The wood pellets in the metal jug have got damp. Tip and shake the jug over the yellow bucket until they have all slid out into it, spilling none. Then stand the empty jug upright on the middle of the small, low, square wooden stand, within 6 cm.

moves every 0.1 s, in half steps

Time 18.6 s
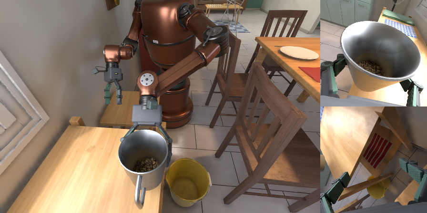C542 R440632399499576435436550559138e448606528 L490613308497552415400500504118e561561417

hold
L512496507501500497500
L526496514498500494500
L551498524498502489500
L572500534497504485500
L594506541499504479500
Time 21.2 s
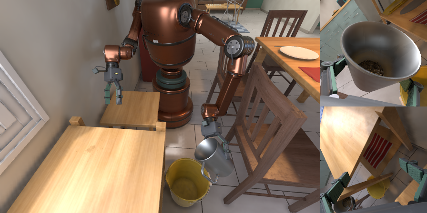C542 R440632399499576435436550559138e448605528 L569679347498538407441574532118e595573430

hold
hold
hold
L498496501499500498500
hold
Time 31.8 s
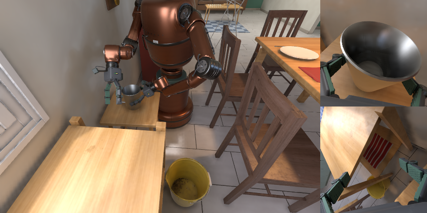C542 R440632399499576435436550559138e448606528 L449681471415552501501500600135e563598427

hold
hold
L504498502
L508494502
L520488501
L532480501
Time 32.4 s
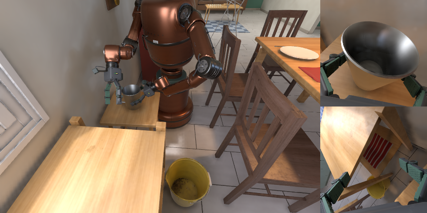C542 R440632399499576435436550559138e448606528 L450680472415553501501500600138e564597426

L545472499
L554464498
L561456498
L564448499
L565438501
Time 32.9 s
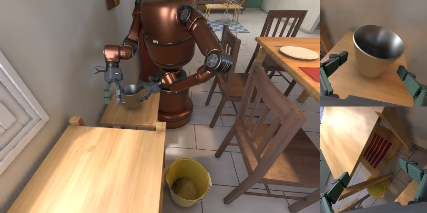C542 R440632399499576435436550559138e448606528 L463672471415553501501500600138e575588425

L564428499
L562424500e555416500
L557426499e548416504
L546440501
L533456503
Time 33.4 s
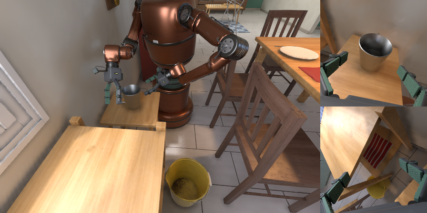C542 R440632399499576435436550559138e448605528 L476656471415553501501500600138e587570426

L520474501
hold
hold
hold
hold
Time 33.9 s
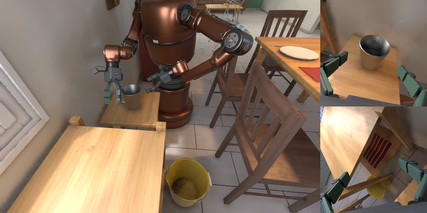C542 R440632399499576435436550559138e448605528 L479653471415553501501500600138e589566426

hold
hold
hold
hold
L501498502
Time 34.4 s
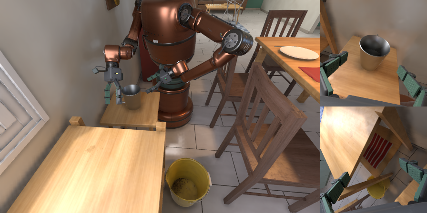C542 R440632399499576435436550559138e448605528 L479653471415553501501500600138e589566426

hold
hold
hold
hold
hold
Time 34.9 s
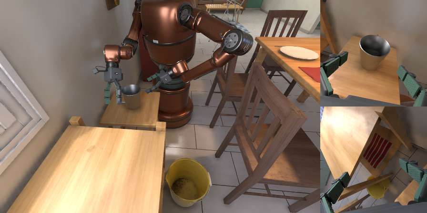C542 R440632399499576435436550559138e448605528 L479653471415553501501500600138e589566426

done
